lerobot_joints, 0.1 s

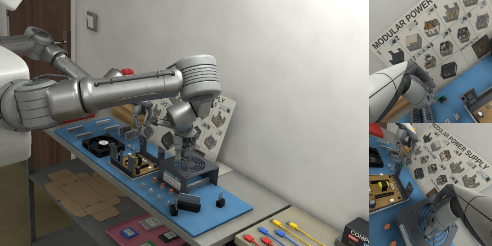R joints 95 58 -114 96 -107 23 -136, 644 -173 111, 0 0 -100, 87 49 0, 9, tips 17 33 123, 18 69 123, 7 47 80, -11 43 71. L joints 72 49 -90 107 31 -62 91, 702 118 105, 8 -2 -100, -99 6 -8, 17, tips 16 -34 135, 25 -67 136, 7 -67 135, -11 -43 71. Torso joints 781. Base. Camera -435 -1270 922, 64 65 -41, 74 -67 9
{"right_j1.pos": 95.4, "right_j2.pos": 58.5, "right_j3.pos": -114.3, "right_j4.pos": 96.4, "right_j5.pos": -107.1, "right_j6.pos": 22.7, "right_j7.pos": -135.8, "right_grip.pos": 8, "right_thumb_x.pos": 16.7, "right_thumb_y.pos": 32.7, "right_thumb_z.pos": 122.6, "right_index_x.pos": 18.0, "right_index_y.pos": 68.7, "right_index_z.pos": 123.5, "right_middle_x.pos": 6.7, "right_middle_y.pos": 46.5, "right_middle_z.pos": 80.4, "right_ring_x.pos": -11.0, "right_ring_y.pos": 43.2, "right_ring_z.pos": 71.0, "left_j1.pos": 71.6, "left_j2.pos": 49.2, "left_j3.pos": -89.6, "left_j4.pos": 107.0, "left_j5.pos": 31.1, "left_j6.pos": -61.7, "left_j7.pos": 91.4, "left_grip.pos": 17, "left_thumb_x.pos": 15.7, "left_thumb_y.pos": -33.7, "left_thumb_z.pos": 134.5, "left_index_x.pos": 25.2, "left_index_y.pos": -67.2, "left_index_z.pos": 135.8, "left_middle_x.pos": 6.6, "left_middle_y.pos": -67.2, "left_middle_z.pos": 134.8, "left_ring_x.pos": -10.8, "left_ring_y.pos": -43.4, "left_ring_z.pos": 71.1, "t1.pos": 781.5, "forward.pos": 0.0, "left.pos": 0.0, "turn_left.pos": 0.0}

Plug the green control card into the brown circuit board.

{"right_j1.pos": 95.4, "right_j2.pos": 58.5, "right_j3.pos": -114.3, "right_j4.pos": 96.4, "right_j5.pos": -107.0, "right_j6.pos": 22.7, "right_j7.pos": -135.8, "right_grip.pos": 8, "right_thumb_x.pos": 16.7, "right_thumb_y.pos": 33.1, "right_thumb_z.pos": 122.5, "right_index_x.pos": 18.3, "right_index_y.pos": 67.9, "right_index_z.pos": 124.0, "right_middle_x.pos": 6.6, "right_middle_y.pos": 46.6, "right_middle_z.pos": 80.6, "right_ring_x.pos": -11.1, "right_ring_y.pos": 43.2, "right_ring_z.pos": 71.1, "left_j1.pos": 70.5, "left_j2.pos": 47.8, "left_j3.pos": -89.6, "left_j4.pos": 105.4, "left_j5.pos": 29.7, "left_j6.pos": -63.2, "left_j7.pos": 93.2, "left_grip.pos": 17, "left_thumb_x.pos": 15.3, "left_thumb_y.pos": -33.6, "left_thumb_z.pos": 134.5, "left_index_x.pos": 25.2, "left_index_y.pos": -67.2, "left_index_z.pos": 135.8, "left_middle_x.pos": 6.6, "left_middle_y.pos": -67.4, "left_middle_z.pos": 134.9, "left_ring_x.pos": -10.8, "left_ring_y.pos": -43.1, "left_ring_z.pos": 72.0, "t1.pos": 781.4, "forward.pos": 0.0, "left.pos": 0.0, "turn_left.pos": 0.0}
